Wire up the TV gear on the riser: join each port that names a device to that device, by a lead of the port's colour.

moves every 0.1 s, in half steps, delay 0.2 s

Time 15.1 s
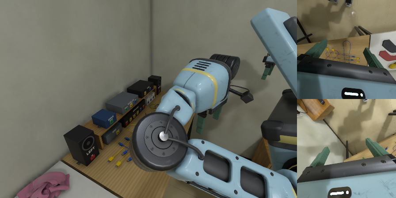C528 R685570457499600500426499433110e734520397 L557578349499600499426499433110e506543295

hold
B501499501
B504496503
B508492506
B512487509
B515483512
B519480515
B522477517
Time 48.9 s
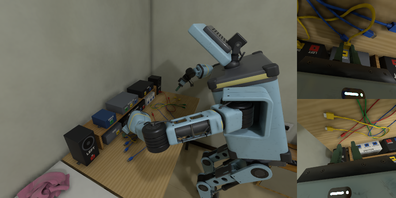C528 R566637554454586521456499410028e668583553 L457664426456587521454499411019e509589347

hold
hold
L493500504
L487500506499500498500
L487500509
L485498510e496494515
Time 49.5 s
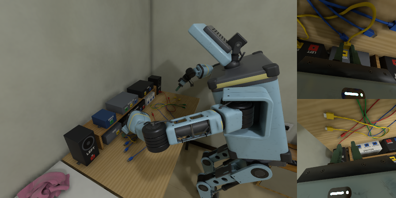C528 R567637554454586521456499410028e668583553 L456664426456587521455499411019e509589348

L486498507e496494515
L487498506
L489498505501500497500
L489502505
L489500505
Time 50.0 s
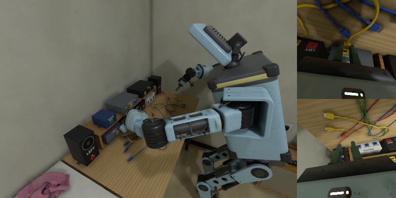C528 R566637554454586521456499410028e668583553 L453664428457588521454499411019e508589352

L491500504
L491498504
L491500504
L489500505
L489500505
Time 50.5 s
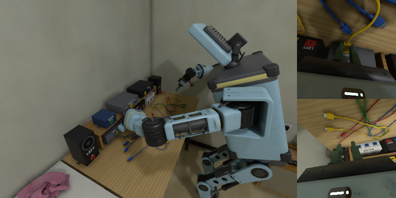C528 R566637554454586521456499410028e668583553 L450664430458588521454499411019e508589354

L491500504
L489500505
L486500507
L484500508
L480500510
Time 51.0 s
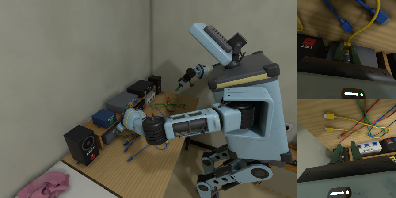C528 R567637554454586521456499410028e668583553 L448664430459589520454499411019e508589356

L480500510
L484500508
hold
hold
L489500505
L493500504
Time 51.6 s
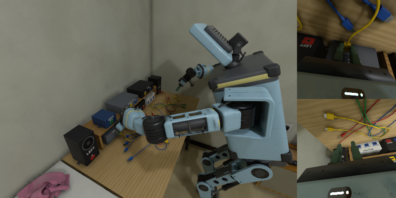C528 R567637554454586521456499410028e668583553 L447664431460589520455499411019e508590359

L498500501
L502500499
L504500498
hold
hold
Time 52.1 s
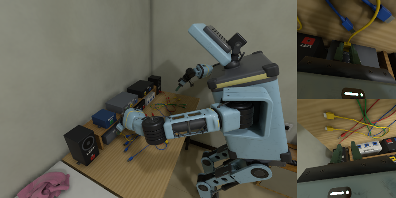C528 R566637554454586521456499410028e668583553 L447665431458588521454499411019e508590357

L504500498500500500516
hold
hold
L500500500
L500498500
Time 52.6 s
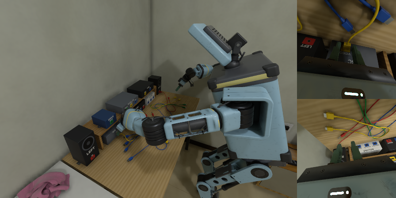C528 R567637554454586521456499410028e668583553 L448664431458588521454499411035e508590356

L508490498
L515478495
L533458499500502500500e496470478
L550446511500504500500
L561452537500512500500
L564470562497520499493
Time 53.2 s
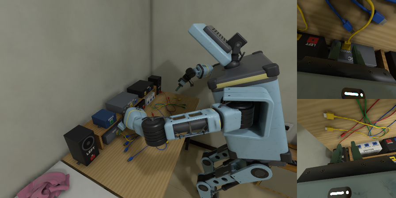C528 R566637554454586521456499410028e668583553 L452659430458588521454499411035e508587353

L562482583500526500500
L557492592500530500500e497498553
L555498593500534500500e498498559
L555498593501536502500e501500560
L554500591501536502500e505504560
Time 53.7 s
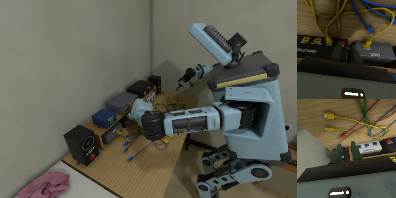C528 R566637554454586521456499410028e668583553 L468652447463588529438499422028e507583359

L553496592503534501500e507504564
L555498593502532499500e511506566
L554502591500532500500e515508571
L549508585501528502500e520512568
L545520576503524501500e523518564
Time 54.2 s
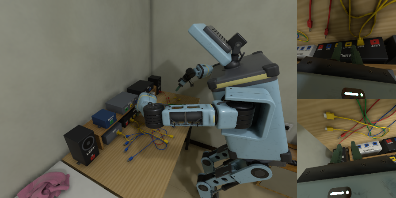C528 R566637554454586521456499410028e668583553 L483651473474588540416499446028e508584377

L533534553502516499500
L518540531500510500500
L509534513
L502522504
hold
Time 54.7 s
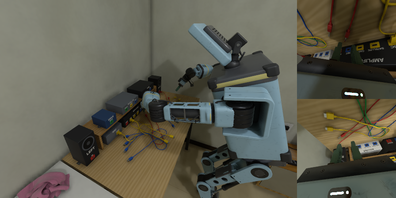C528 R567637554454586521456499410028e668583553 L493658490482588545407499464028e514589392

hold
L500500500
hold
L500502500
L497510499
L497520499503500501500
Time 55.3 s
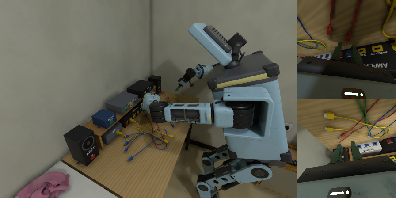C528 R566637554454586521456499410028e668583553 L494661491482587545407499464028e515591392

L499528498503498501500
L499532498
L500526500
L500520500
L500514500
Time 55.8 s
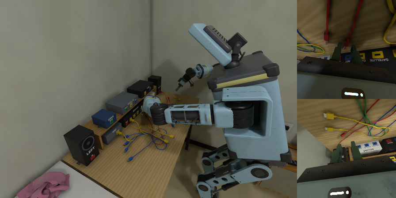C528 R566637554454586521456499410028e668583553 L493667490481587546407499463028e516595393

L500508500
hold
hold
L500500500500500500472
hold
hold
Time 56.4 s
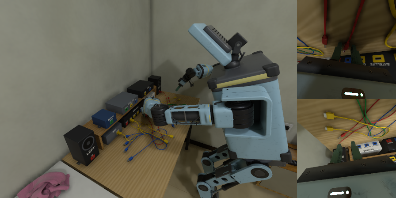C528 R566637554454586521456499410028e668583553 L493670490481587546407499463028e517597393

hold
hold
hold
L504486498
L506472490500498500500
L502454468500488500500e474464466
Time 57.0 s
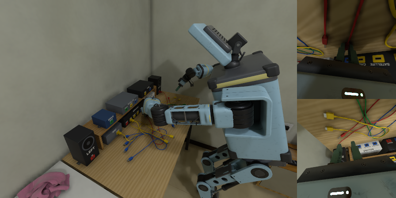C528 R566637554454586521456499410028e668583553 L493669490481587546407499463012e517597393

L496448442499476498500
L481458418496462497500
L468478400496450497500
L460494393496444497500
L456504394498442496500e489496438
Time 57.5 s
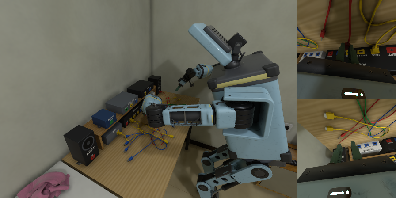C528 R566637554454586521456499410028e668583553 L491658476472587540418499443012e511589382

L451516406498446496500e494500452
L445524425497456499500e499508467
L443530461497472499500e502514495
L445526494500486500500e504512516
L462520510
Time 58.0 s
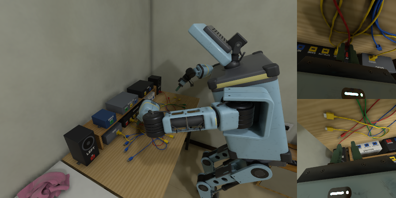C528 R567637554454586521456499410028e668583553 L478661451459588521452499412012e508589366

L478508509
L491504504
hold
hold
hold
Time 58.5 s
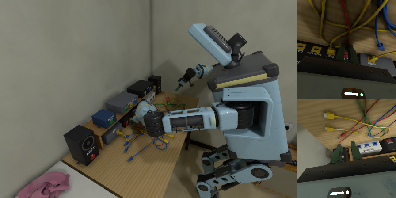C528 R566637554454586521456499410028e668583553 L470665453458588520455499410012e509592370

L497502499
L495502498
L490500498
L489500496
L490500498
L491500500
L493500504
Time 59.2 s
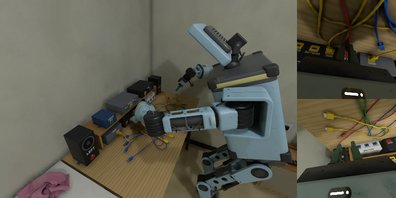C528 R566637554454586521456499410028e668583553 L468665452458589520455499411012e509592370

L491500504
L489500505
L489500505
L487500506
L482500509
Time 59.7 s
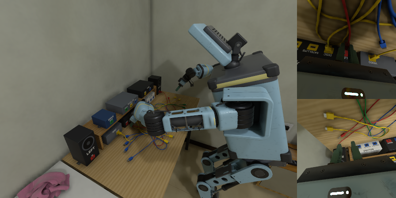C528 R567637554454586521456499410028e668583553 L466665453459589520455499410012e509592371

L479500511
L473500513
L470500515
L495504503500500500500
hold
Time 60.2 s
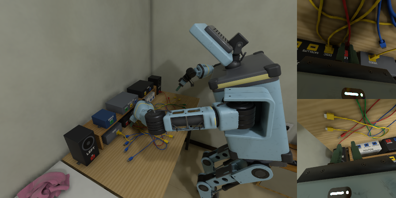C528 R567637553454586521456499410028e668583553 L466665453460590518456499410012e509592373

hold
hold
L503506501
hold
hold
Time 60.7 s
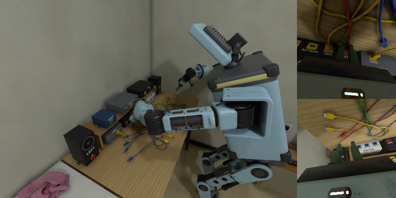C528 R567637554454586521456499410028e668583553 L465665453459589519456499410012e509592373

L501506502
L497506504
L494506505
L492506506
L492504506
L492504506
L492504506
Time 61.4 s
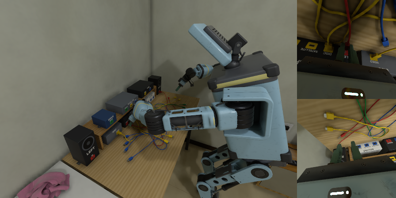C528 R567637554454586521456499410028e668583553 L464665454460590518456499410012e510592374

hold
hold
hold
L496504504
L492504506
hold
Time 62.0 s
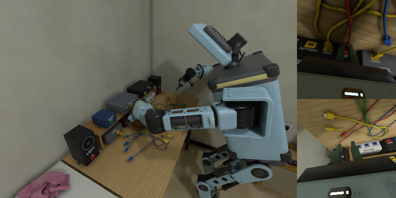C528 R567637554454586521456499410028e668583553 L463665454460590518456499410012e510593375

hold
L492504506
L488504508
hold
L492504506
